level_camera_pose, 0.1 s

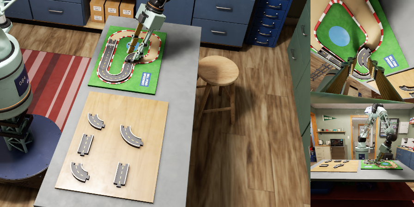R -44 1197 1430, -37 89 -28, 59 -1 -81, 44. Camera 1262, 4 74 67, 100 -5 0
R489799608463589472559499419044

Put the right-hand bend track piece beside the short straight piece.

R489800608463589473558499419035
